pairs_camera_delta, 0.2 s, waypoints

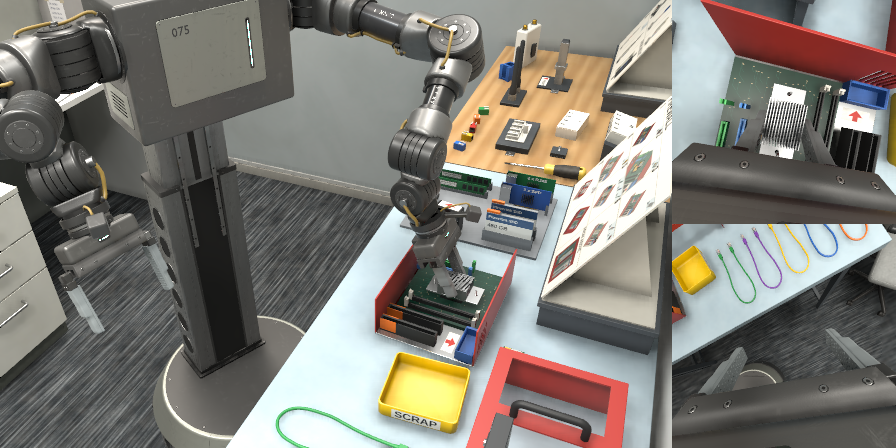R -301 116 929, 38 89 26, -66 45 -60, 110. L 232 113 1226, 42 84 35, -46 53 -71, 47. Base. Camera 857, -3 -81 -58

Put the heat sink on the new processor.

R: position x=+0 y=+0 z=+0 | L: position x=+0 y=+1 z=+0 rotation rx=+0.0 ry=+0.0 rz=-0.1 grip=-4 | base forward=+0 left=+0 turn_left=+0.0
